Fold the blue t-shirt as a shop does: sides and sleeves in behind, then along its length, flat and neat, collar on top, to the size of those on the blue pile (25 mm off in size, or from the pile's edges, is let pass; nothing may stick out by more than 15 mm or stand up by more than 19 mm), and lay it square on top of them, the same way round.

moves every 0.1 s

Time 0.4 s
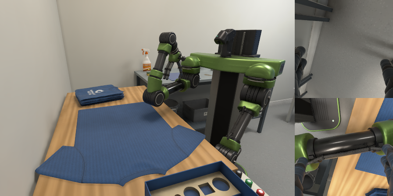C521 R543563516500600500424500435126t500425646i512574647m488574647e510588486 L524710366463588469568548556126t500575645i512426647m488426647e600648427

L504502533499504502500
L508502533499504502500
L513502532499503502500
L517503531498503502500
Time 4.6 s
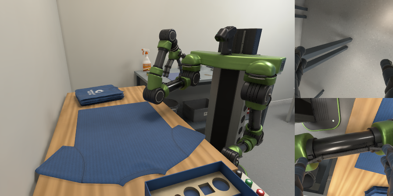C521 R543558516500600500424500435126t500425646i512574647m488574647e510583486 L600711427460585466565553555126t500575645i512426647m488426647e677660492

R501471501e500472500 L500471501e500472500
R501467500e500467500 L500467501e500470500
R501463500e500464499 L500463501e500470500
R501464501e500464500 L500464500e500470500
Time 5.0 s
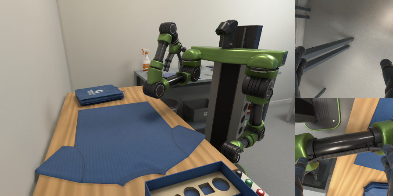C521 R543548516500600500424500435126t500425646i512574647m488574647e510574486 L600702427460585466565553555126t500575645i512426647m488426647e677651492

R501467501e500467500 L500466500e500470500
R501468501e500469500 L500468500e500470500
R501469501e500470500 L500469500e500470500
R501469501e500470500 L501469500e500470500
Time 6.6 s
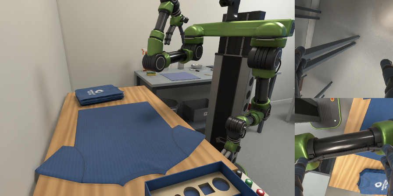C521 R543510516500600500424500435126t500425646i512574647m488574647e510536486 L600663427460585466565553555126t500575645i512426647m488426647e677614492

R501470501e500471500 L500470500e500470500
R501470501e500471500 L500469500e500470500
R501469501e500470500 L501469501e500470500
R501470501e500470500 L501469501e500470500
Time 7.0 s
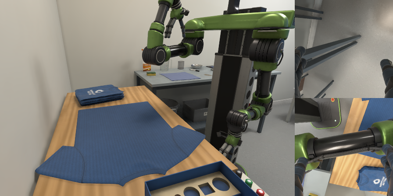C521 R543501516500600500424500435126t500425646i512574647m488574647e510526486 L600654427460585466565553555126t500575645i512426647m488426647e677604492

R501469501e500470500 L501469501e500470500
R501469501e500470500 L500469500e500470500
R501469501e500470500 L500469500e500470500
R501470501e500471500 L500470500e500470500
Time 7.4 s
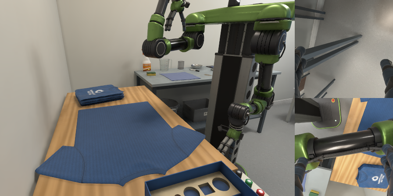C521 R543492516500600500424500435126t500425646i512574647m488574647e510517486 L600645427460585466565553555126t500575645i512426647m488426647e677595492

R501469501e500470500 L501469501e500470500
R501470501e500471500 L501470501e500470500
R501470501e500471500 L501470501e500470500
R501470501e500471500 L500471500e500470500
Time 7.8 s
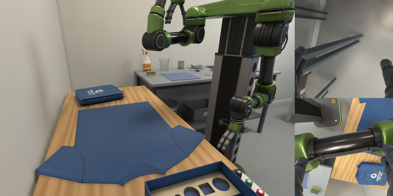C521 R543482516500600500424500435126t500425646i512574647m488574647e510508486 L600635427460585466565553555126t500575645i512426647m488426647e677586492

R501470501e500471500 L500470500e500470500
R501469501e500470500 L500469500e500470500
R501470501e500471500 L501469501e500470500
R501470501e500471500 L501470501e500470500
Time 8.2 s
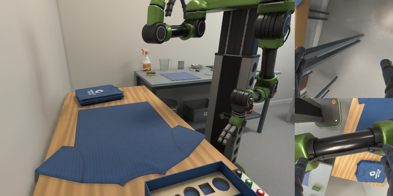C521 R543473516500600500424500435126t500425646i512574647m488574647e510498486 L600626427460585466565553555126t500575645i512426647m488426647e677576492

R501473501e500474501 L501472501e500470500
R501476501e500477501 L500476500e500470500
R501480501e500481501 L500480500e500475500
R500484501 L500484500e500481500
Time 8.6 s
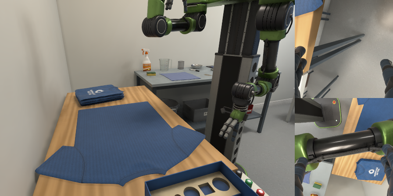C521 R543465516500600500424500435126t500425646i512574647m488574647e510491486 L600618427460585466565553555126t500575645i512426647m488426647e677567492

R500489501 L501488501e500488500
R501493501 L501493501
R501496501
hold
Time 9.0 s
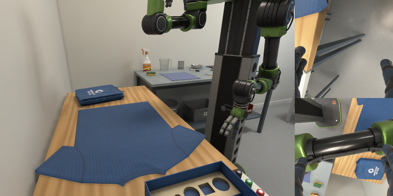C521 R543463516500600500424500435126t500425646i512574647m488574647e510488486 L600616427460585466565553555126t500575645i512426647m488426647e677564492

hold
hold
R503501499500502499500 L499497497499498501500
R504503497499504497500 L497495494499495502500
R506505495499506496500 L495492490498492503500
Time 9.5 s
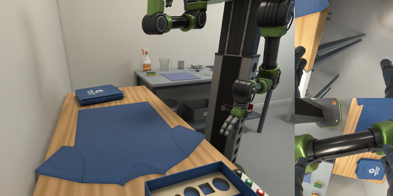C521 R543463516501600500423501436126t500425646i512574647m488574647e510489486 L600615426460585465564553556126t500575645i512426647m488426647e677564492

R506505494499507494500 L494491489498491504500
R507506492499508494500 L493490487498490504500
R507507491499509493500 L493490486498489504500
R508507490499510493500 L493489485499488505500
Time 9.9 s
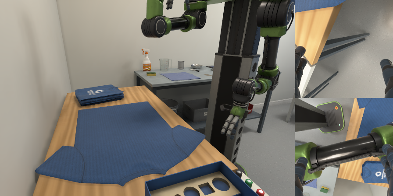C521 R545465513507600499418505443126t500425646i512574647m488574647e509492487 L598613422461582459555557561126t500575645i512426647m488426647e675565491

R508508490499510492500 L494488484499487505500
R508508488498511491500 L494487484499486505500
R507508487498512491500 L494486483498485505500
R507508486498513491500 L493486483498484506500
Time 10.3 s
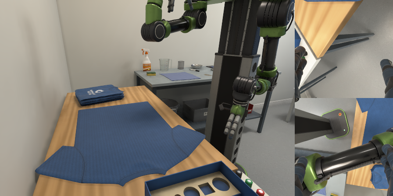C521 R547468509516599496413512452126t500425646i512574647m488574647e509498490 L596609417463580452543560567126t500575645i512426647m488426647e672567490

R506509485498513491500 L493485482498484506500
R506509484498514491500 L494484481499483507500
R504509482497514490500 L495483481499482507500
R503509481497515490500 L495482480500482507500
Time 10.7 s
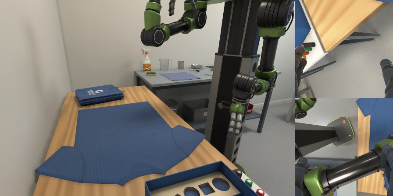C521 R549470504524597492408520465126t500425646i512574647m488574647e508504493 L594604411467577445526564573126t500575645i512426647m488426647e669568488

R502510480497516490500 L495482481500482507500
R501510480497517491500 L495482481500481508500
R500511479498517491500 L496482481500481508500
R498511478497518491500 L497481481501480508500
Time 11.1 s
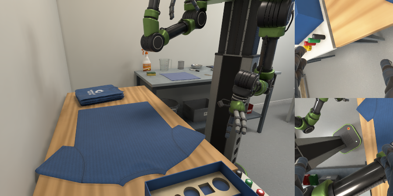C521 R550474497532593485406529481126t500425646i512574647m488574647e508512497 L592599405473574439506565576126t500575645i512426647m488426647e665569485

R496511478497518491500 L497481481501480508500
R494512477497519491500 L498480482501480509500
R492512477497519491500 L498480482502480509500
R490513477497520492500 L499480483502479509500
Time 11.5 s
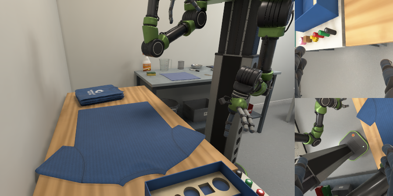C521 R548477491537590477407537496126t500425646i512574647m488574647e509520502 L592594399479573435487564576126t500575645i512426647m488426647e661570482

R488514477497520492500 L498480484503479510500
R486515478497521493500 L499480484503479510500
R484516479498521493500 L499480485503480510500
R482516480498521493500 L499480485503480510500
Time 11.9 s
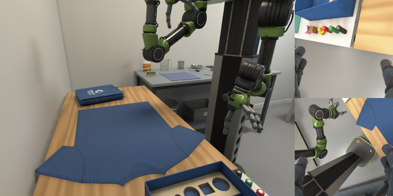C521 R544482482538586465413546517126t500425646i512574647m488574647e510528507 L591587393487574433461558572126t500575645i512426647m488426647e657571478

R480517480498522493500 L499480487504480510500
R477518481498522494500 L499479487505480511500
R476519483498522495500 L500479488505480511500
R474520485499522496500 L500479489505480511500
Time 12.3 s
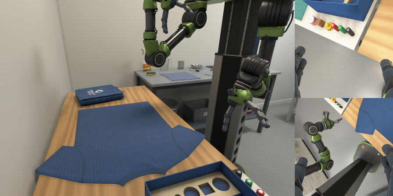C521 R537487476535582455422552535126t500425646i512574647m488574647e513536513 L591581389493576435440549563126t500575645i512426647m488426647e653572473

R473521487499522496500 L500480490505481511500
R472523489500523496500 L499480491506481511500
R470524491500523496500 L499481492506482512500
R469525493501523497500 L499480492507482512500
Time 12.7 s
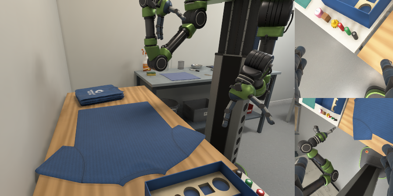C521 R529493472528581449433555550126t500425646i512574647m488574647e517543519 L591576386497578438425539554126t500575645i512426647m488426647e649572469

R469525496501522498500 L499480493507483512500
R469526498502522498500 L499480493507483512500
R469527501502522498500 L498480494507483511500
R469528503502521499500 L498480495507484511500
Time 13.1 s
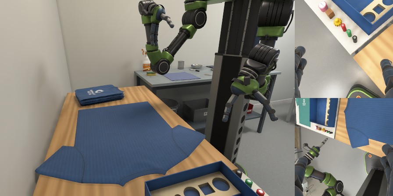C521 R518502470517581444451556567126t500425646i512574647m488574647e521549524 L590569384497583444411523539126t500575645i512426647m488426647e646572464

R469528506503521499500 L498481496508484511500
R469528508503521500500 L498481497508485512500
R470529510504521500500 L497481497508486512500
R471529513504520500500 L497480498508487512500
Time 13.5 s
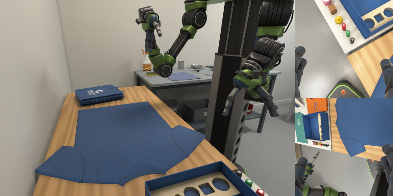C521 R507511472505583444468554578126t500425646i512574647m488574647e527555529 L589564383496587451404509525126t500575645i512426647m488426647e643572459

R473529515505519500500 L497480498508487511500
R474529517505519500500 L497481499508487511500
R476528518505518500500 L496481499507488511500
R477528519506518501500 L496482500507489511500
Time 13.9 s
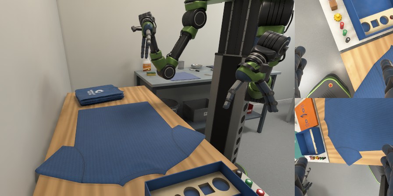C521 R498521476495585448485550585126t500425646i512574647m488574647e533560534 L588558382491590458401496511126t500575645i512426647m488426647e640571455

R479527521506517501500 L496481500507490510500
R481527522506517501500 L497482500508490510500
R482526523506516501500 L497482500508491510500
R484525523506515500500 L497483501507491510500
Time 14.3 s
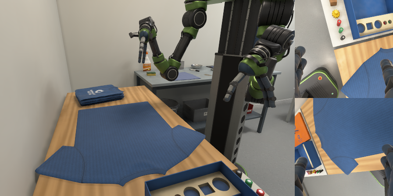C521 R491529483486588456500545589126t500425646i512574647m488574647e539563538 L586552382486592464401484500126t500575645i512426647m488426647e638570450

R485523523506514500500 L497483501507492509500
R486522523506513501500 L497483501506492508500
R488521524506513501500 L497484501507493508500
R490520523506512501500 L497485501506494508500
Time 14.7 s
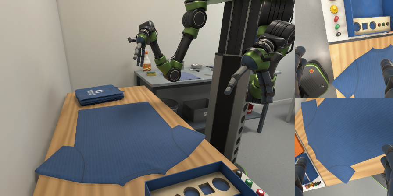C521 R486537490480591464513539591126t500425646i512574647m488574647e544566541 L585547382480593469404476490126t500575645i512426647m488426647e637569447

R492519522506511500500 L497486501506494508500
R493517521506510500500 L498487502505495507500
R494516520506509500500 L498487502505495506500
R494514519505508501500 L498488502504496506500
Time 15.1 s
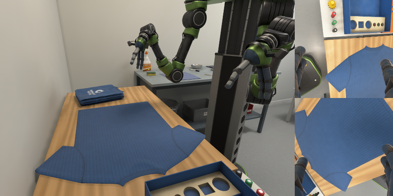C521 R484542496476593472524534591126t500425646i512574647m488574647e548567543 L584543383474593473407469483126t500575645i512426647m488426647e636569444

R496512517505507501500 L498489502504496505500
R497508512
R499504507502503500500
hold
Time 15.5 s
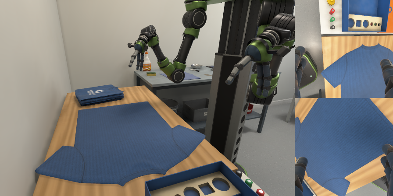C521 R482546501474594477529530591126t500425646i512574647m488574647e550568544 L583541383471593475409466478126t500575645i512426647m488426647e636568442

hold
R501500501
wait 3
R501499501 L502499501
R502499501
hold
